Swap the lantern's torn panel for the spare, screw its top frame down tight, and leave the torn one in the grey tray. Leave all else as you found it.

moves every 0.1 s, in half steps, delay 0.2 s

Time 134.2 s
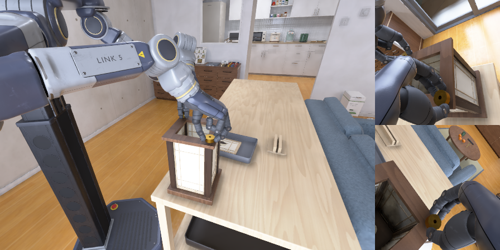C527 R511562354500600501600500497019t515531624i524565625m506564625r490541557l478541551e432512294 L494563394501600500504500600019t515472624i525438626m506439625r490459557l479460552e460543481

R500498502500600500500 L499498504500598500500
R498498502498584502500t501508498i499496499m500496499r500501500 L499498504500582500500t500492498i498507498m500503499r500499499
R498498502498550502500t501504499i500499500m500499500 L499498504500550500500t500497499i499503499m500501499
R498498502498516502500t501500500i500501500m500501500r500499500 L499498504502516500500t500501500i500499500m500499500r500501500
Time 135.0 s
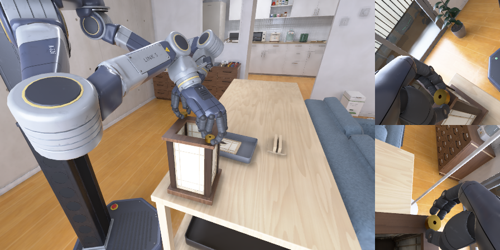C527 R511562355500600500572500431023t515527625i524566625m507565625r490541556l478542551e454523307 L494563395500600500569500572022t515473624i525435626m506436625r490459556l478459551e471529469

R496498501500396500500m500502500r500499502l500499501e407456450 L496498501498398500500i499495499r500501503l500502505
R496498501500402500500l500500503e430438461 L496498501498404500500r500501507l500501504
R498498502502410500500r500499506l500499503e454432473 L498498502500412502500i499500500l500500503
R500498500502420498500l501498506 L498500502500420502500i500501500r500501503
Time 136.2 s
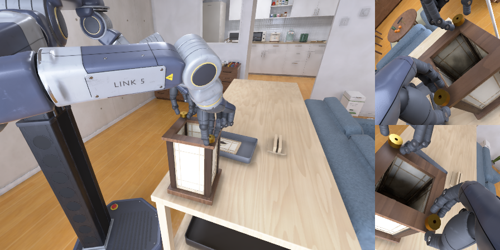C527 R511562354500600500540500592031t515524625i524570625m507570625r491540565l478540559e434511294 L494563395500600500408500540032t515477624i524430625m506429625r490460566l479461559e455549475

R498498502500432500500t500506500i500495500m500495500e564486526 L497498504502432500500t500496500i500505500m501505500e513482441
R497496504498468500500 L497498504502466500500
R497498504498492500500t500506500i500495500m500495500l501500500 Li500505500m500505500
Rt500501500i500494500m500495500 Lt500502500i500505500m500505500
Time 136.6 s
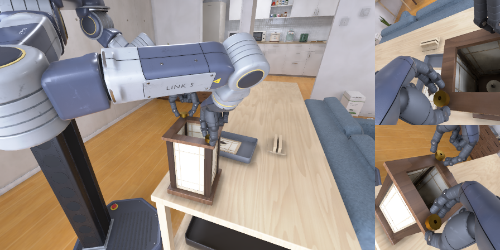C527 R511562354500600501482499598026t515527625i524567626m507567625r491540566l478539559e448513300 L494562394500600499402500482028t515475624i524432625m506432625r490460566l479461559e457547460

R498498502500502500500m500499500 L498500502500502500500i500505500m500505500
Rt500502499i500499499 Li500505500m500505500
Rt501508498i499499499m500498499 L498500502500502500500t500500501i500501500m500501500
R498500500500502500500t501512497i499496499m500495498r500500497l500500498 Lt500495499i499502499m500501499r500499499
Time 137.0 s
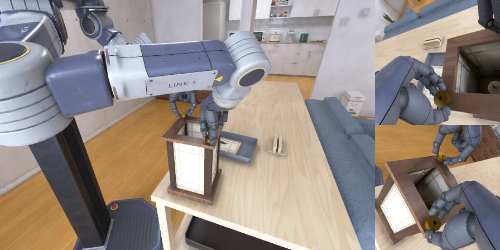C527 R511562355500600500481500598021t515527625i524563626m507564626r491540566l479539559e450512300 L494562395500600499402500481023t515476624i524438626m506438625r490460566l479461559e457546459

R496498501500516500500t501510498 L496500501500516500500t501490498i499503498m500503498r500500497l500500498
R496498501498546500500i499495499l501500497 L496500501500546500500t501489497i499505498m500505497
R498498502498576500500r500500497e436506474 L496498501500576500500r500500497l501500497
R498500502500596500500t501510497i499495498m499494498l501501497 L495498503500596500500t500490498i499506499m499505499r500500497
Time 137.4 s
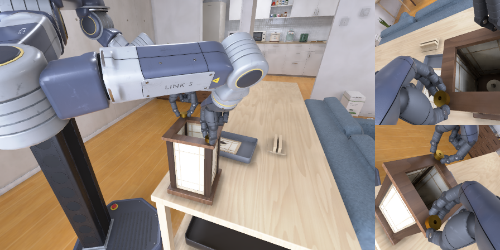C527 R511562354500600500491500600020t515530624i524563626m507565626r491540563l479539558e448512300 L494563394500600500400500491020t515474624i523439625m506439625r490460565l479461558e457547461

R498498502500600498500t502512497i499494498r499500497e427492476 L495498503500600500500r500500497l501499498e492504576
R498498502500592498500m499493498r499500497l500500498 L498498502498592500500t499491498i499507498r500500497l500500498
R498500502500584500500l500500498e463490489 L498498502498584500500t499492498m500506497r500500497l500500498
R498500502500580500500t501512497r500501497l500500498 L497498504498580500500
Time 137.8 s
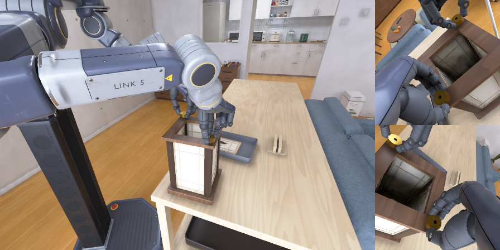C527 R511562354500600500556500583019t515530624i524563625m506565626r490540560l479540554e433513294 L494563394500600501417500556019t516472624i524438626m506438625r490460561l479460555e455549475

R498498502500578500500 L499500504500578500500r500499497l500499498
R498498502500580500500 L499498504500580500500
R498500502500586500500r500501499l500501499 L499498504500586500500
R498500502500592500500 L499498504500592500500m500505498r499499499l500499499
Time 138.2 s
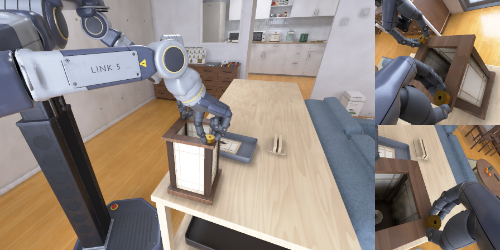C527 R511562355499600500593500537019t515530624i524563625m506564626r490541557l479540552e428511293 L494563394500600500464500593019t516473624i524438625m506439625r490460558l479460553e457546482

R498498500498600500500 L499498504500598500500
R500498500498608500500r499501499l500501499 L499500504500604500500
R500498502498604500500e601536559 L499498504500602500500r500499499l500500499
R498498502500590500500 L499498504500590502500
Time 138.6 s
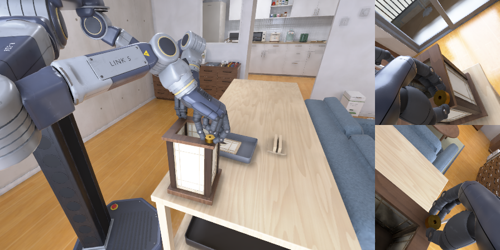C527 R511562355500600501594500467019t515530625i524563625m506564626r490541557l478541552e438519298 L493563394501600500533500594019t516473624i524438625m506439625r490459557l478458552e464538480

R498498502500564500500t500506498i499497499m500497498 L499498504500564502500t499496499i499504499m500503499
R498498500498530502500t501500500i500501500m500499500r501500500l500499500 L499498504500530500500t500501500i500501500m500501500r500501501l500500501
R498498502498490502500t500499500i500502500m500502500 L499498504502490498500t500502500i500499500m500499500e501498508
R496498501500452500500t500498500i500503500m500503500e462476463 L499498504502452500500t500503500i500498500m500497500
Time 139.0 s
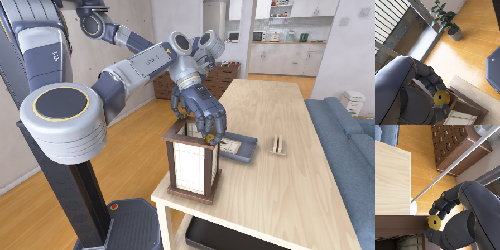C527 R511562355501600501561500421020t515529625i524563625m506564625r490542556l478542551e454527310 L493563394500600499579501562020t516473624i524438625m506438625r490458556l478459551e471528468

R496498501500420500500t500497500i500504500m500504500 L499500504502420500500t500504500i500496500m500496500
R498500502500400500500t500495500i500506500m500505500r500499502l501500501e408464438 L499500504502400500500t500502500
R498498502500394500500i500504500r499499504l501499505 L498498502500394500500t500499500m500499499
R496498501500396500500t500499500l501499504e417450454 L496498501498398500500
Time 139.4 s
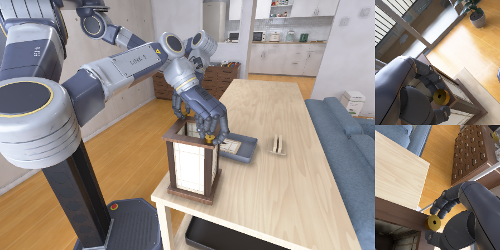C527 R511562355500600500588500453027t515525625i524567625m506568626r491542556l478541551e447523303 L494563395500600500547500588028t515477624i524434626m506434625r490459557l478458552e469532475

R495498503502402498500r500499506e441432465 L496498501498406500500t500499500i500497500m500497500r500500502l501500501
R498498502502412498500l501498503 L498498502500414500500r500500504l501502503
R500496500502420498500r500500504 L500498502500420500500l500501503
R500498500502424498500r500500502l500500502 L498500502500424500500t499501500r500499504l501502503
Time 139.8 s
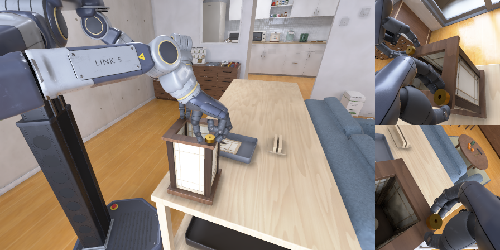C527 R511563355499600499597501525032t515523625i524570625m506570626r490540562l479540555e431512293 L494563395500600500475500597029t516475624i524431626m506432625r490459558l478459552e460543484

R500496500502424498500r500500502l500500501 L498500502500424500500m500499500r500500504l501502503
R500496502502422498500l500500501 L498500502500424500500r500500503l501501503e500506467
R499496504502416498500l500500501e541538518 L498500502500416500500r500500502
R499498504500404500500 L498500502502404500500r500500502
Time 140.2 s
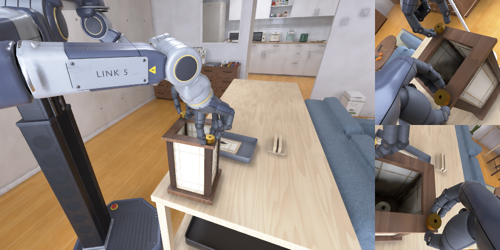C527 R511562354499600500567501574032t515523625i524570625m506570626r490540565l479538558e429507292 L494563395500600499426501567031t515476624i524430626m506430625r490459564l479461557e456548481

R500500502500398500500l500501501 L498500502502400502500l500500501
R500500502500406500500e582496531 L500498502500406500500r500501501l500500501
R497498504500432500500 L498498502500430500500l500500501
R497496504500466498500 L496500501502466500500
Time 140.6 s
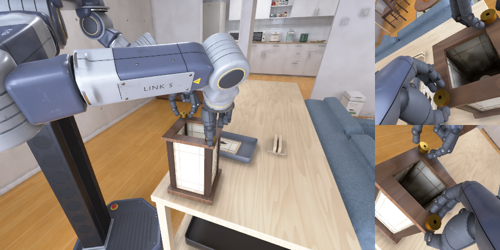C527 R511562354500600500503500600032t515524625i524570625m506570626r490540566l479539559e442513297 L494563395500600499400500504031t515476624i524430626m506430625r490459566l479461559e457547468

L495500503
R496498501498500500500
hold
hold
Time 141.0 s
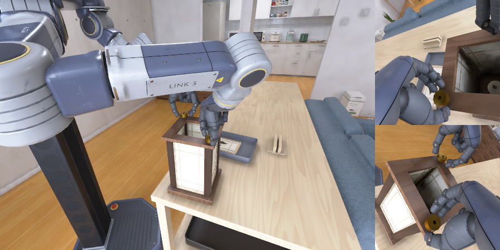C527 R511562355500600501480499598032t515524625i524570625m506570626r490540566l479539559e450512300 L494563395500600499402500480031t515476624i524430626m506430625r490460566l479461559e458546460

hold
R498502502
hold
hold
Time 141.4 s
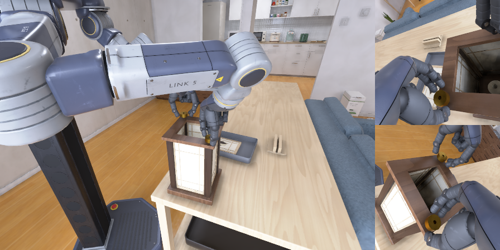C527 R511562354500600500481500598032t515524625i524570625m506570626r490540566l479539559e450511300 L494563395500600500402500481031t515476624i524430626m506430625r490460566l479461559e458546459

R498498502
hold
Rt500505500i500497500m500496500 Lt500498500i500505499m500503500
Rt500506500i500495500m500494500 Lt500497500i500506499m500505500
Rt500506500i500495500 Lt500497501i500506500
R498498502500502500500t500506500i500495500m500494500 Lt500497500i500504500m500505500
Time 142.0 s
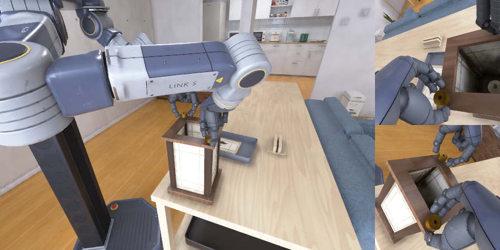C527 R511563354500600500481500598030t515524625i524569625m506570626r490540566l479539559e450512300 L494563395500600500402500481030t515476624i524431626m506430625r490460566l479461559e458546460

Rt500500499i500495500m500494500 L498498502500502500500t500497500i500504500m500505500
Rt500503499i500499500m500499499 Lt501500500i500505500m500505500
Rt501508498i499497499m500498498r500500499l500500499 Lt500498500i499501500m500501500
R498500502500502500500t501514497i499496499m500497498r500500497l501500497 L498500502500502500500t500493498i499502499m500502498r500500499l500500499
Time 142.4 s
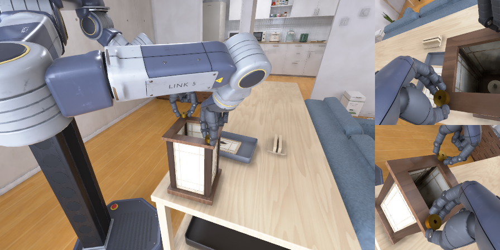C527 R511563354500600500482500598021t515528625i524564626m506564626r490540566l479539559e449512300 L494563395500600500402500481021t515473624i524437625m506436625r490460566l479461559e458546460

R496498501500506500500t501515496i499495498m500495498 L496500501500506500500t500488497i499503498m500503498r500500497l501500497
R496498501500530500500t501513496i499494498r500500497l501501497e474498487 L497498504500530500500t501488497i499504498m500504498
R497498504500560500500m500494498r500500497l501500498 L497498504498560500500i499505498m500506498r500500497l501499497e498506557
R497498504498586500500l500500498 L497498504498586500500i499505499r500500497l501499497
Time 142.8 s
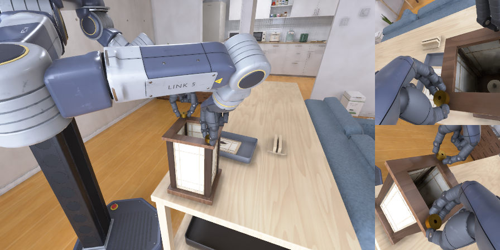C527 R511563354500600500483500599019t514530625i524564626m506564625r490540563l479539557e449512300 L494563394500600500401500484020t515472624i524438625m506437625r490460565l479461558e458546460

R497498504498602500500t503512497r500500497l500500498 L497498504500602498500
R498498502500598498500e433486477 L498498502498600498500t499489498r500500497l500500498e493500570
R498498502500588498500r500500497l500501498 L498498502498590500500
R498498502500584500500e473486491 L500498502498582500500r500499497l500500498
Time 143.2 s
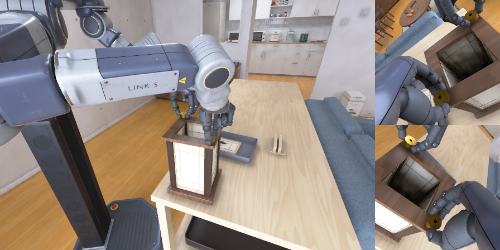C527 R511563354500600499541501591019t514530624i524564625m506563625r491540560l479539554e435512295 L494563395500600501409500541019t516472624i524438625m507437625r490460561l479460554e456548474

R497498504502580500500 L500498502498580500500
R497500504502578500500m500495498r499501499l500501499 L499498504498578500500
R497500504500580500500 L499498504498580500500r500499498l500499499
R499498504500586500500 L499498504500586500500
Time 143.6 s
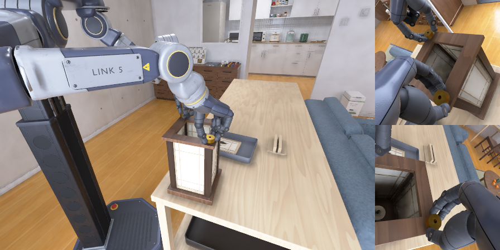C527 R511563354500600500591500543019t515530624i524564625m506563625r491540558l479540552e428509292 L494563394500600500458500591019t516471625i524438625m507437625r490459558l479460552e458544484

R500498502500592500500r500502499l500501499 L500498502500592500500
R500498502498600500500 L500500502500600500500t498490497r499498499l500499500
R500498502498606500500e602540555 L499500504498606500500
R500498502498600500500 L500498502498598500500
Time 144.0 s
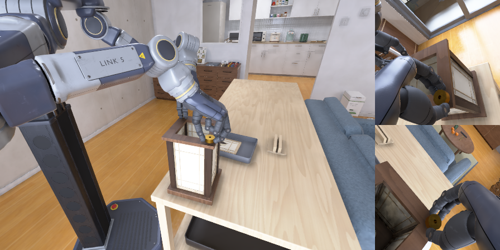C527 R511563354500600501599500488019t515530624i524564625m506563625r490541557l478541552e435516296 L494563394500600501513499599019t516471625i524437625m507437625r490458556l479459551e464538482

R500498502498584502500t501510498i499495499m500496499e581526560 L500498502500582500500t499492498i500505499m499505499
R498498502498550502500t501504499i500498499m500499499 L500498502500550500500t500497499i500502499m500502499
R498498502498516502500t501500500i500501500m500501500 L500498502500516500500t500501500i500499500m500500499r500501500
R498498500500476502500t501498500i500503500m500502500 L497498504500474500500t500502500i499498500m500498500
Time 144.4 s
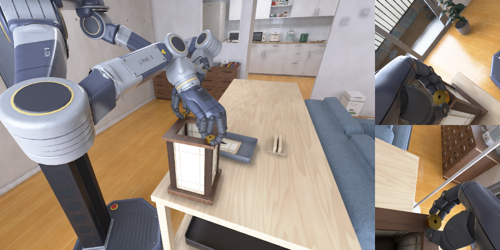C527 R511563355501600501567500426019t515529625i524564625m506563625r490542556l478542551e453524308 L494563394501600500574500567019t515471624i524437626m507436625r490457556l478458551e472527470

R498498500500438502500t501497500i500504500m500503500e451476456 L497498504500438500500t499504500i499498500m500497500e482532552
R498498502498412502500t501497500i500505500m500504500 L498500502500412500500t500505500i500496500m500497500
R496500501500398502500t500496499m500504500r500498503l500500502e405462440 L498500502500398500500t499504500i500495499m500496499r500502502l500500502
R494500501500396500500t500498499m500503500r500498506l501498505 L498498502500398500500m500497500r500501506l500501503
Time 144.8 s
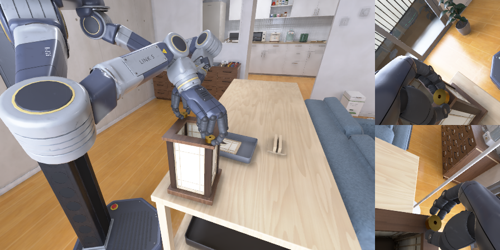C527 R512563354500600500577500437025t515526625i524566625m506565625r490542556l478542551e450523305 L494563395500600500563500577024t516473624i524434626m506433626r490458556l478458551e470529473

R494500501500402500500t500499500r500500505l500498503e428442460 L496496501500402502500i500498500r500500505
R496500501502410500500r500500503l501498505e454430471 L496498501498410502500r500500504l501502505
R500498500502418500500r500500502l500500503 L498500502498420500500
R500498500502424498500r500500502 L500500502500424500500r500500502l500500503
